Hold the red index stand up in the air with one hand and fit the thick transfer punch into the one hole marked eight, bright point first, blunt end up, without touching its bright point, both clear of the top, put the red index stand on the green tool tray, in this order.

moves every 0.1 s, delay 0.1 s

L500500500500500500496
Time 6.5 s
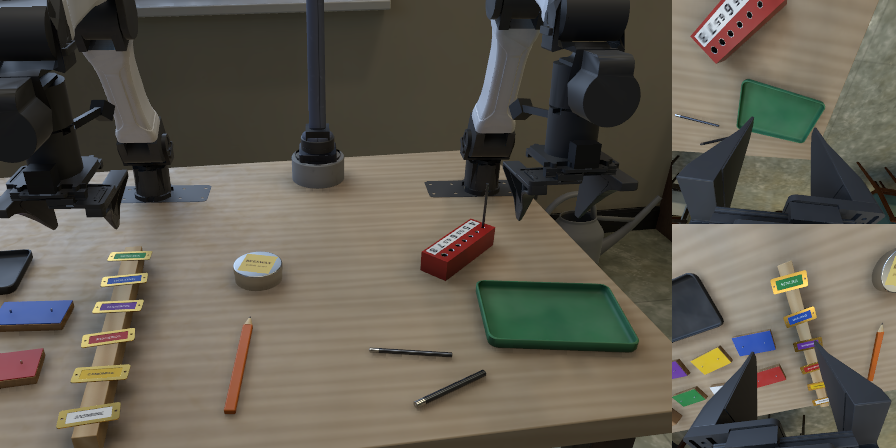C528 R421594426500600500600500502075 L570594431500600500600500503075

L497502494499503501500
L493505484497509502491
L486509470495516504500
L477513459492522505491
L470517451490526506500
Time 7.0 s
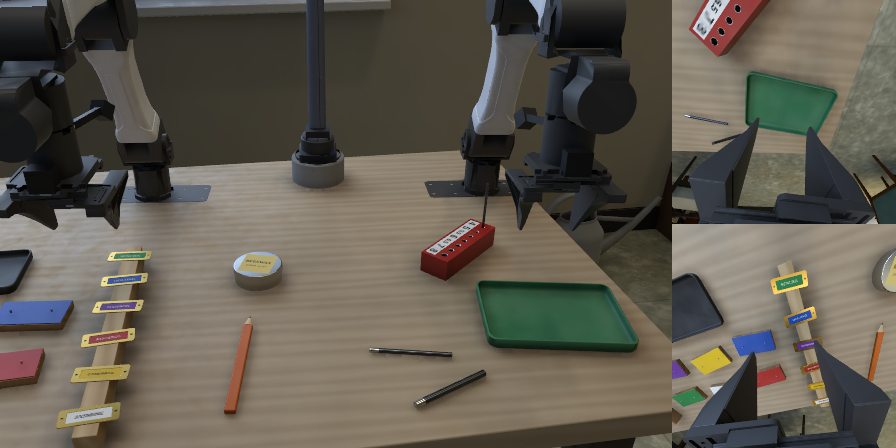C528 R421594426500600500600500502075 L565596421495600495599504485053

L466519448489528506491
L462521447489529506500
L459522450488529506492
L457523453487530506500
L455522456487530505493
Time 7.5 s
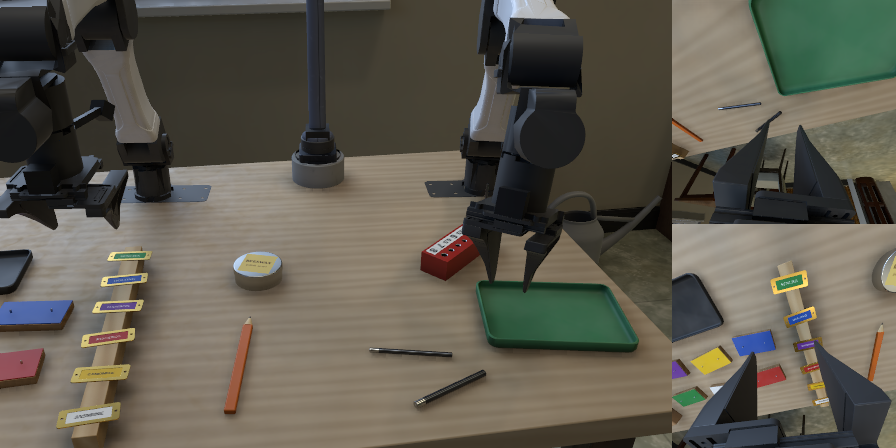C528 R421594426500600500600500502075 L549605401482597485583507445036

L457520461487528505500
L460517467487525504497
L465514474489520504500
L473510480491515503500
L482506487494510502500
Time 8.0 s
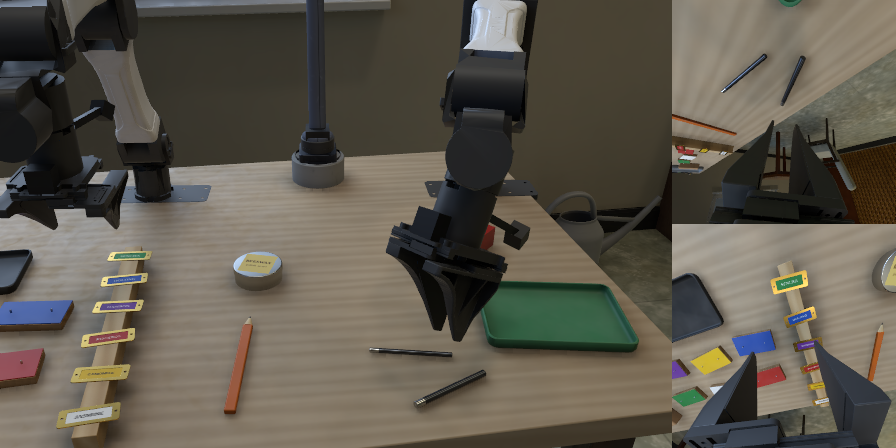C528 R421594426500600500600500502075 L530614386467592479553499415026

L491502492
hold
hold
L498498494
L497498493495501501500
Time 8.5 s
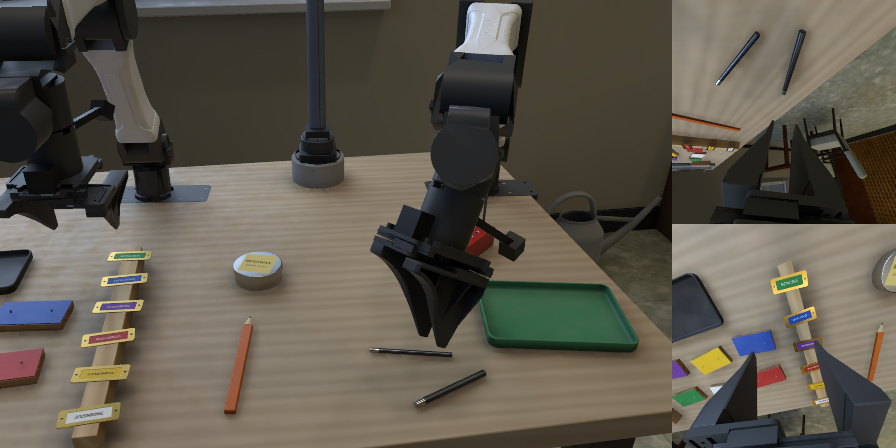C528 R421594426500600500600500502075 L528615385466592479550499413026

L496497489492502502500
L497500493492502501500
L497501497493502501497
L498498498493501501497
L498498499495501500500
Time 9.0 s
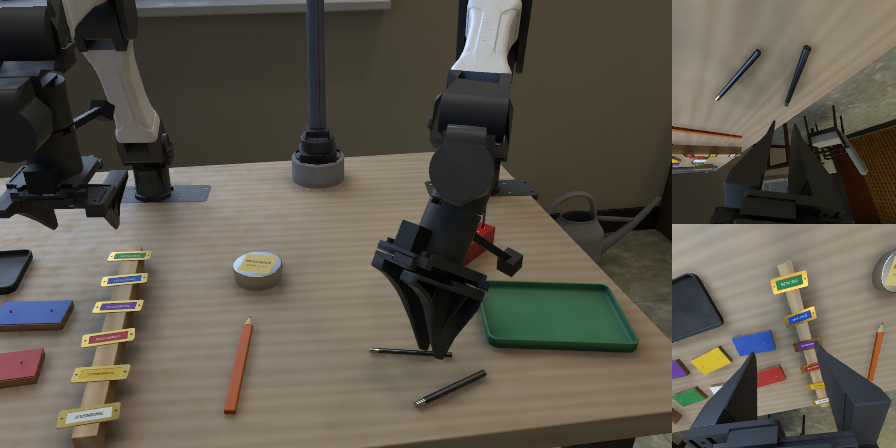C528 R421594426500600500600500502075 L527613381463587467548488413023

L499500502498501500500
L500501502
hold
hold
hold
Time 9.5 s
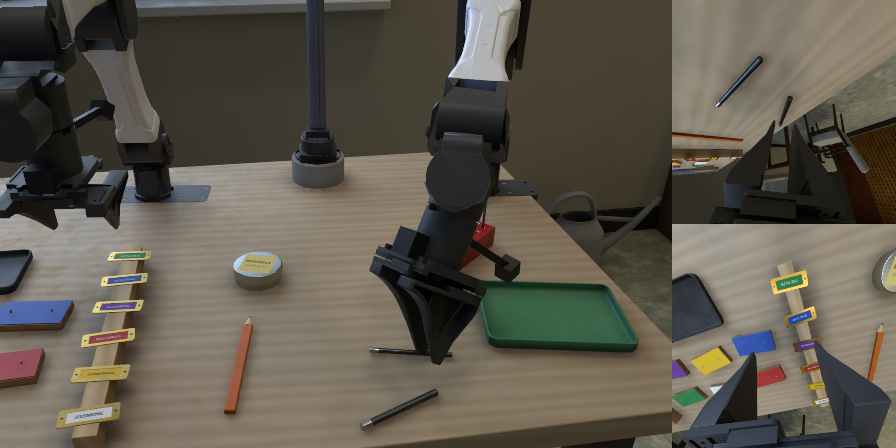C528 R421594426500600500600500502075 L526612381462585464548485413023

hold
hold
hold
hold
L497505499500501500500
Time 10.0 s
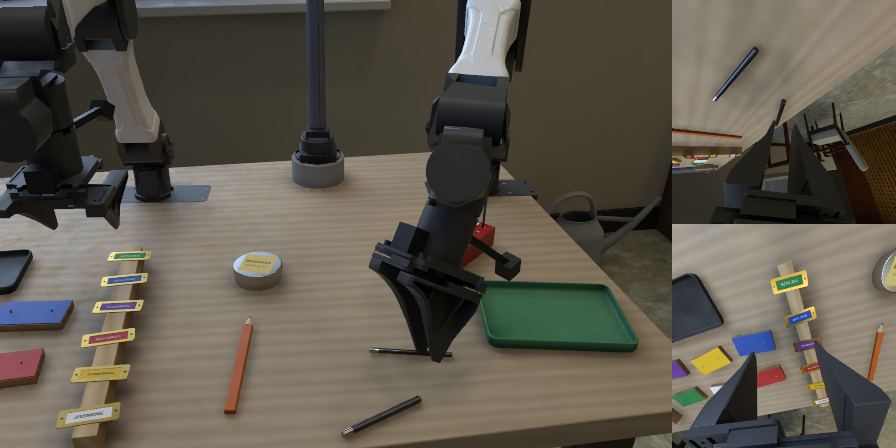C528 R421594426500600500600500502075 L526613381462586465548486413023

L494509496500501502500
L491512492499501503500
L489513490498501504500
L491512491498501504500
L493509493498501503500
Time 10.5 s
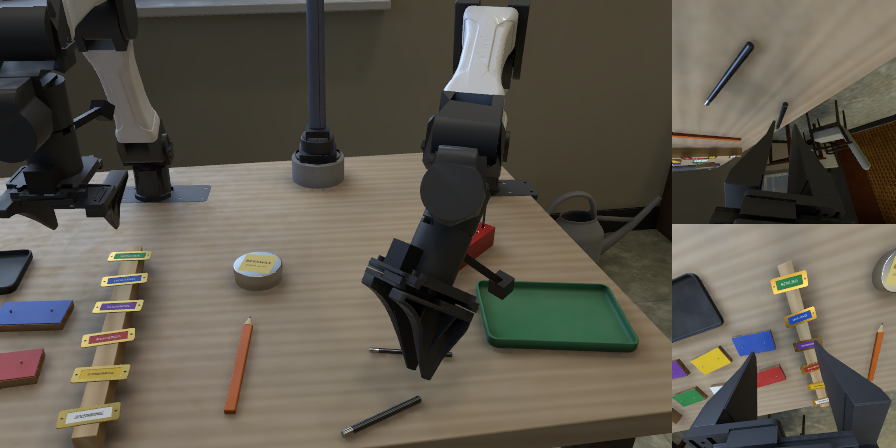C528 R421594426500600500600500502075 L523617379459584465547486413023

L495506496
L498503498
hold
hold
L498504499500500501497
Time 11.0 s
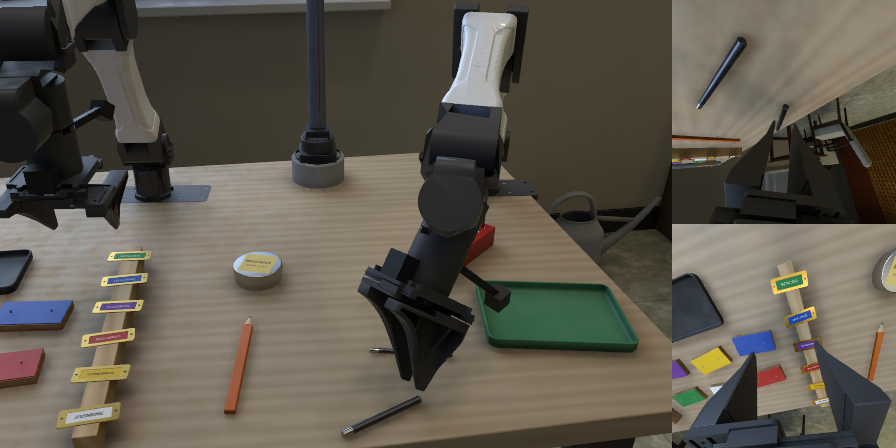C528 R421594426500600500600500502075 L522619377457583464546486413023

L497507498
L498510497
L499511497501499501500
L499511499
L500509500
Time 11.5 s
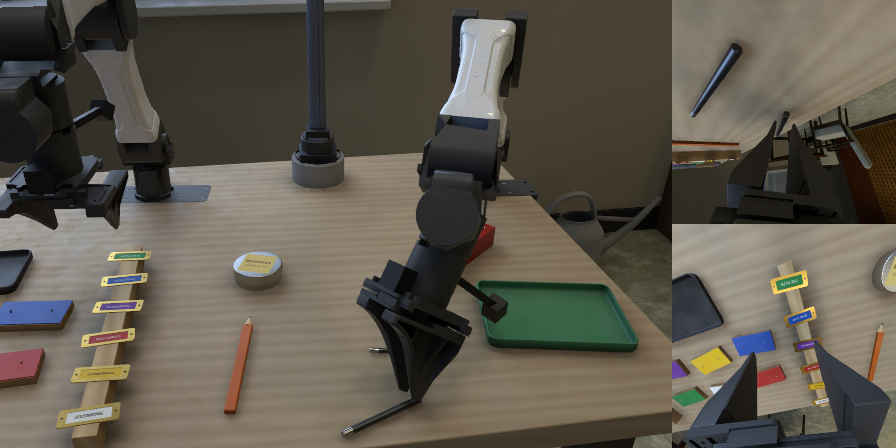C528 R421594426500600500600500502075 L521623376456583464547487413020

L501510502501500500497
L501513505503500500500
L502511505503500499483
L502511504
hold
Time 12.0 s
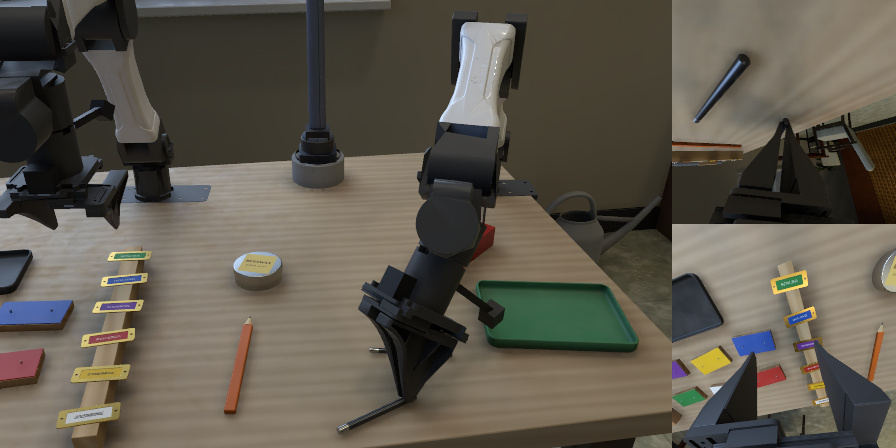C528 R421594426500600500600500502075 L521625377455582466547489412007

hold
hold
hold
L504502504502499498500
L502494506501497498500
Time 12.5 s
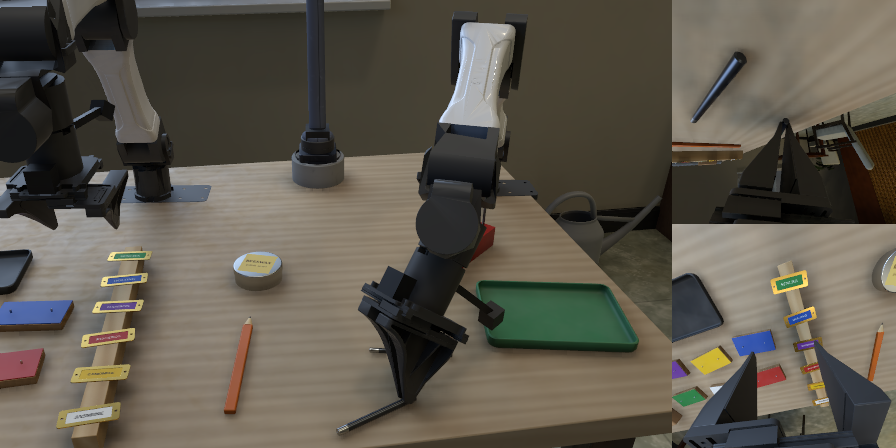C528 R421594426500600500600500502075 L521625377455582465547489412007

L499484511501495498500
L495474516501493500500
L487475525502490501500
L482484536504486501500
L482495544505483501500
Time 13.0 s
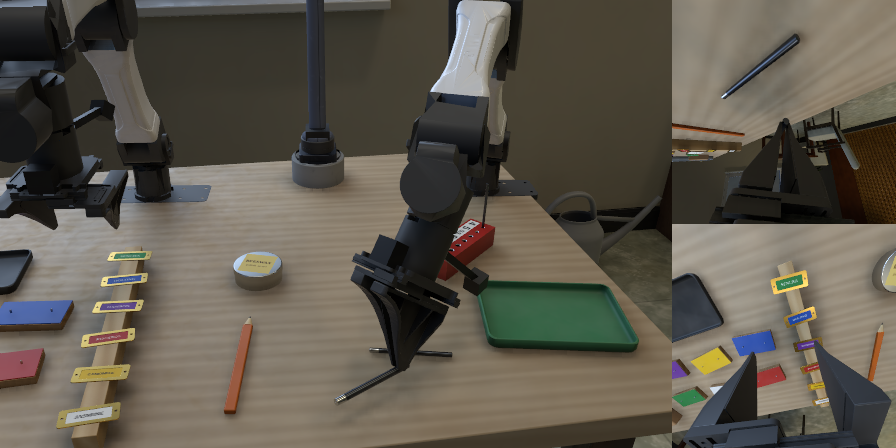C528 R421594426500600500600500502075 L517616386460583461558490419007

L484500548505482502500
L485502548505482502500
L486503546504483502500
L488505540503485502500
L489507536503487502500
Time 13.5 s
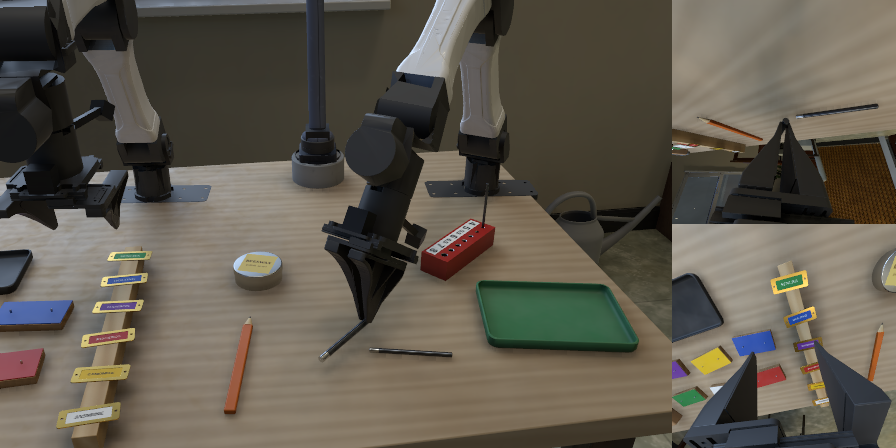C528 R421594426500600500600500502075 L511617405468584457577497436007

L492507529502489502500
L493507524502490502500
L494505517501492501500
L495504512500494501500
hold
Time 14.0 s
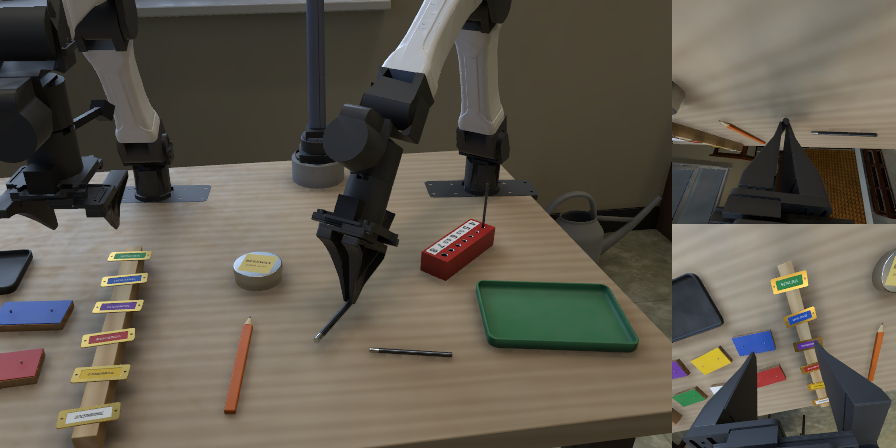C528 R421594426500600500600500502075 L507621418473586456586501450007

hold
hold
L500502499
L499504499
L498506499
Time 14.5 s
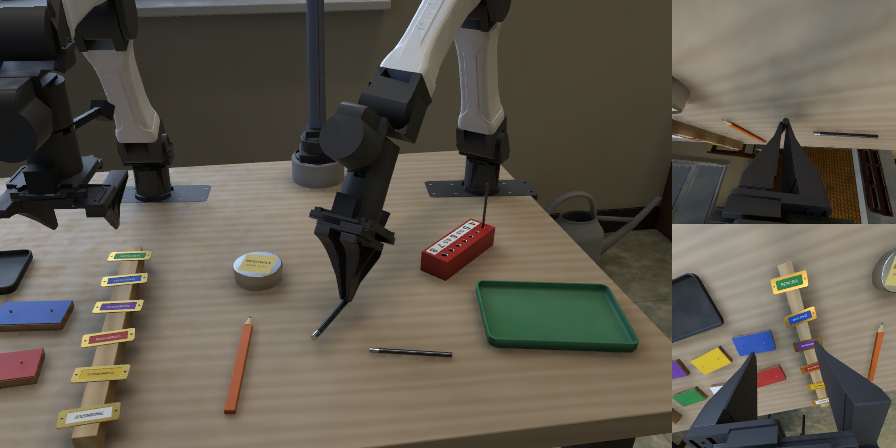C528 R421594426500600500600500502075 L507622419473585455587501450007

L499507499
L499507499
L499505499
L499503498
hold
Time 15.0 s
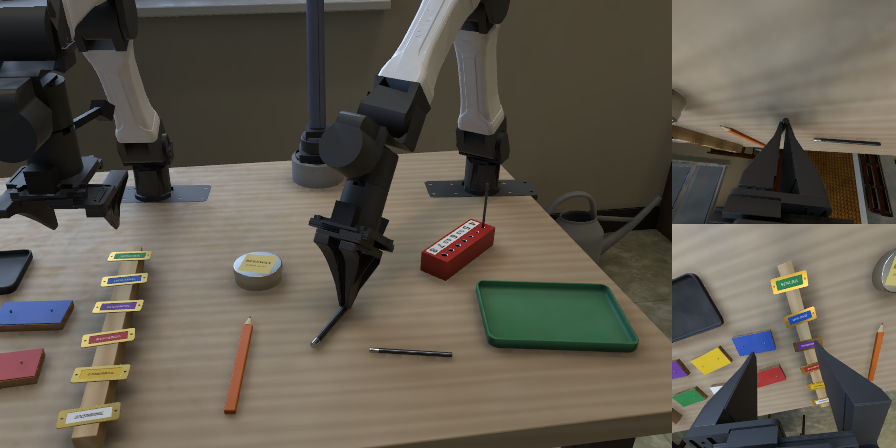C528 R421594426500600500600500502075 L507625419473585455587501450007

hold
hold
L499500499500500500511
hold
hold
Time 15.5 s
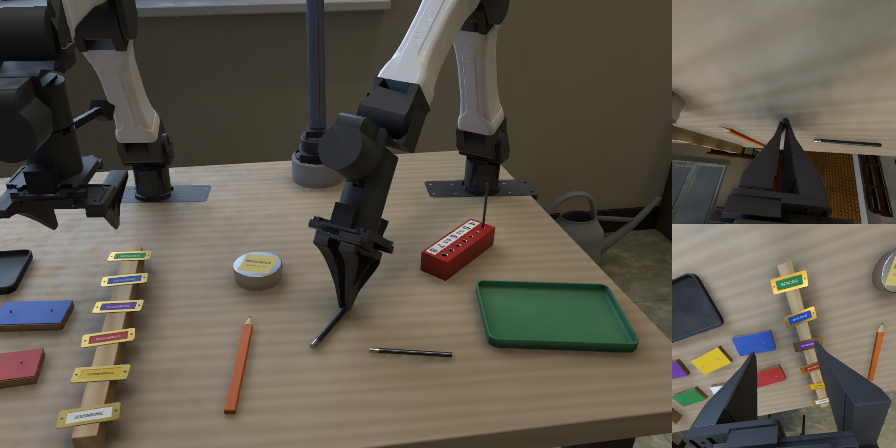C528 R421594426500600500600500502075 L506625419473585456587501450007

hold
hold
hold
hold
hold
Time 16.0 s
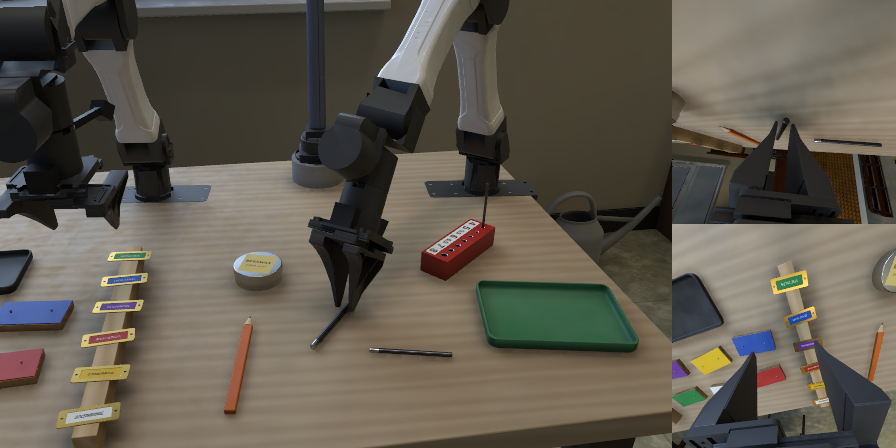C528 R421594426500600500600500502075 L507625419473585456587501450018

L499497498500500500503
L497493494502500499500
L494490489505500497500
L490489483508500496500
L489491480509500496500
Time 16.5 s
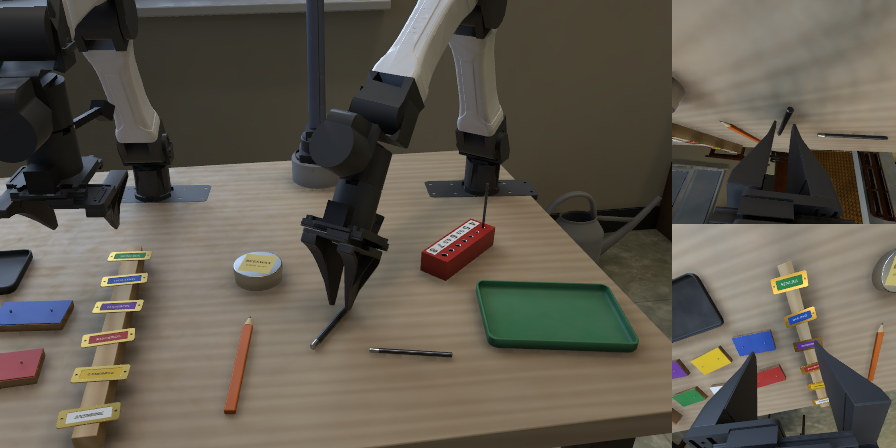C528 R421594426500600500600500502075 L504621415476588460587501450021

L489495479510500495500
L491498481510500495500
L493501485508500496500
L496502491505500498500
L498501496502500499500
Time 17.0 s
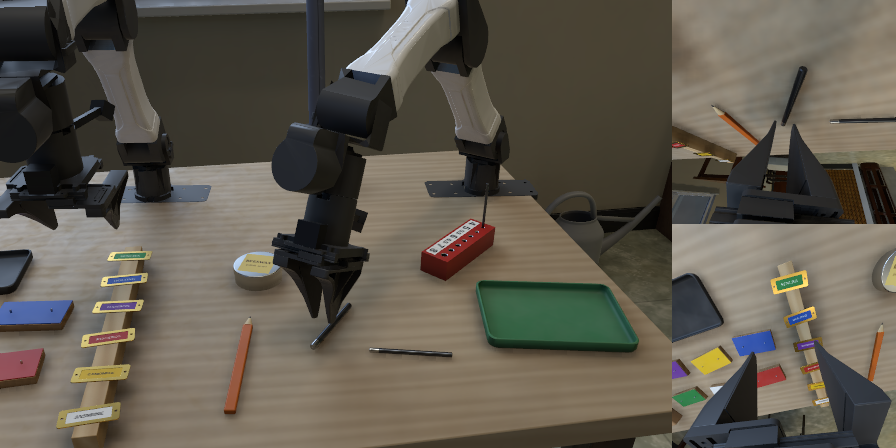C528 R421594426500600500600500502075 L501620407482594472587502451021

hold
hold
hold
L501507501500501500500
L503512502500502501497
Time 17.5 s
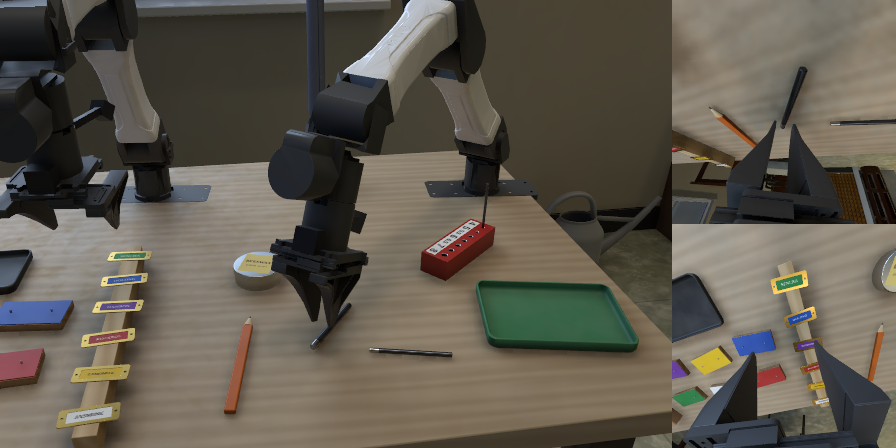C528 R421594426500600500600500502075 L500621407483595473587502451021

L503512502
L501510501
L500509501501500499500
L502510502501500499482
hold
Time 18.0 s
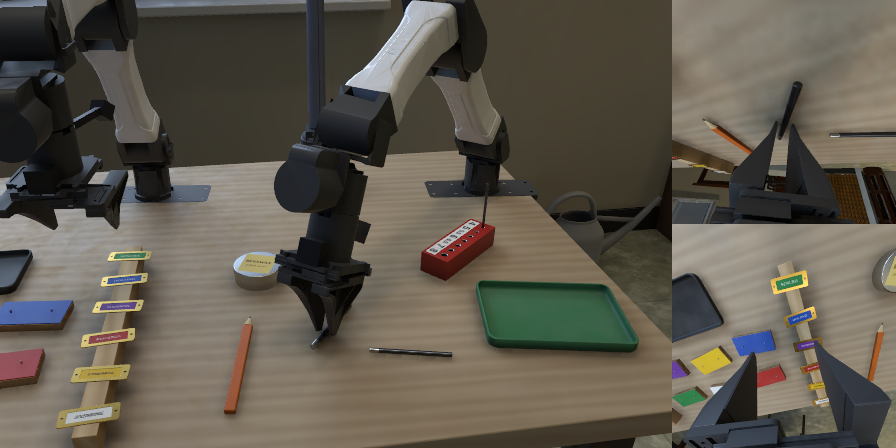C528 R421594426500600500600500502075 L501624407482595472587502450007

L500510503
hold
hold
hold
R507505496496494501490 L501509502502500499500
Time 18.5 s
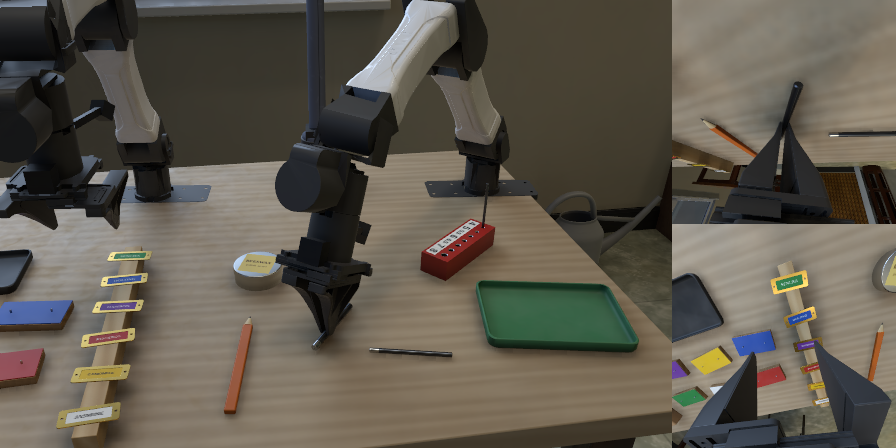C528 R421594426500600500600500502075 L501624407482594472587502450007

R515509491491487502481
R525513487486479503500
R534514484482473504490 L500507502
R540514484479469504500 L500502501
R544513486478468504490 L501494501502500500500
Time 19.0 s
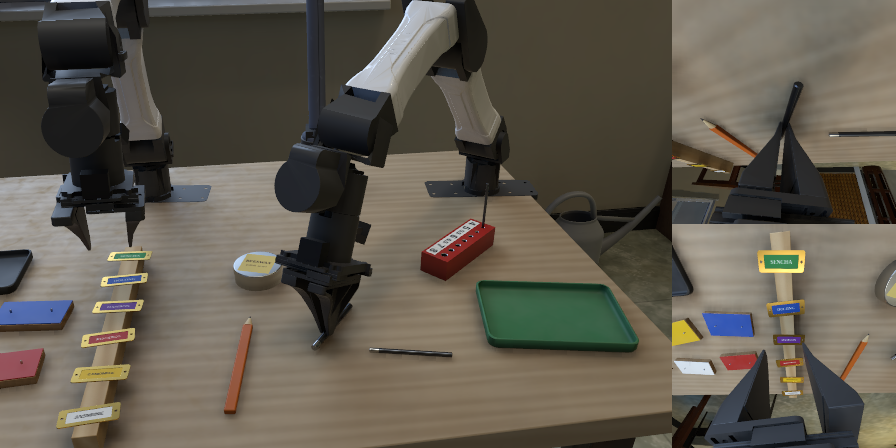C528 R431599421499598480595507530046 L501624407482595473587502450007

R547511491477468504500 L502483503502499502500
R549508495476469504500 L502475504503496505500
R550505498476470504500 L506474510508490511500
R551504500476471504500 L509480516514484516500
R554503502475471503500 L511486521518480520500
